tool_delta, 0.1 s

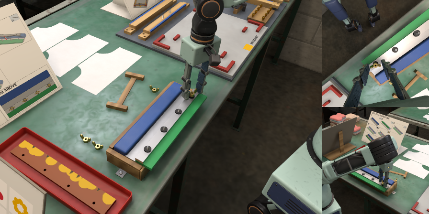R 131 605 696, 0 100 -1, -82 -1 -58, 44. Base. Camera 1520, 4 70 71, 100 -5 0

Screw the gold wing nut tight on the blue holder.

R500500501500500442460 B500500500
